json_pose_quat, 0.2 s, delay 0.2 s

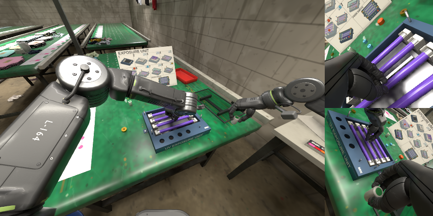R 447 -314 131, 0 0 -100, 62 78 0, 14, tips 13 26 105, 20 52 105, 5 51 105, -8 36 47, -18 35 43. L 520 -64 52, -1 0 -100, -93 -37 1, 2, tips 13 -32 105, 20 -47 106, 5 -47 106, -8 -34 55, -18 -33 50. Base. Head 0 42. Camera 137 -2 472, 74 0 -67, 0 -100 0
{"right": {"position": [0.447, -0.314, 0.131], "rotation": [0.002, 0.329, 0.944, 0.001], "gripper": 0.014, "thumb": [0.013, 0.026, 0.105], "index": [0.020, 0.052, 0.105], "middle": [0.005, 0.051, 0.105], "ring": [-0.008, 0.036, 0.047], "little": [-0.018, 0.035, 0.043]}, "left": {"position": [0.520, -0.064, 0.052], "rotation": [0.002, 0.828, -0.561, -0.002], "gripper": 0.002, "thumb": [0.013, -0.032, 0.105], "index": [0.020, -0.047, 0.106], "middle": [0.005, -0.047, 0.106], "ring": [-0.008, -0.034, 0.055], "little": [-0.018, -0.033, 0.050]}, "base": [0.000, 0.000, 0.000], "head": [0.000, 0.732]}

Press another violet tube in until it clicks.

{"right": {"position": [0.446, -0.314, 0.131], "gripper": 0.000, "thumb": [0.014, 0.040, 0.100], "index": [0.019, 0.046, 0.103], "middle": [0.005, 0.043, 0.101]}, "left": {"position": [0.526, -0.061, 0.030], "rotation": [0.001, 0.828, -0.561, 0.000], "gripper": 0.003, "ring": [-0.008, -0.034, 0.056]}, "head": [-0.002, 0.732]}
